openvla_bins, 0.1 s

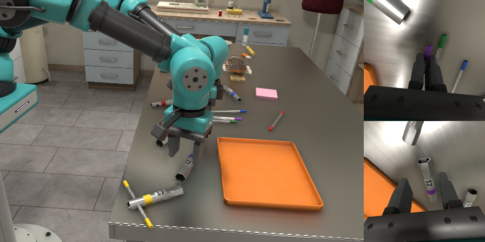R 9 70 774, -6 88 46, -91 -24 34, 46. L 65 -20 1027, -6 88 47, 4 -47 88, 7. Camera 497, 6 -88 -47

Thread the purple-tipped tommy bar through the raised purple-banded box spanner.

131 124 138 128 128 128 126 128 118 133 128 128 128 0
